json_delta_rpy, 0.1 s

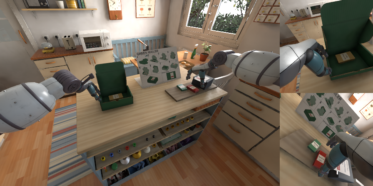R 758 -668 100, 3 -10 -99, 98 20 1, 111, tips 22 -8 154, 30 124 155, 6 124 155. L 827 49 89, 0 -38 -92, -99 -10 4, 47, tips 22 -25 153, 31 -93 154, 6 -93 154. Base. Head -19 38. Camera 205 -28 552, 75 -26 -61, -33 -95 0

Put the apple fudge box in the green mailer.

{"right": {"position": {"x": 0.0, "y": -1.1, "z": -10.5}}, "left": {"grip": 0.41}}
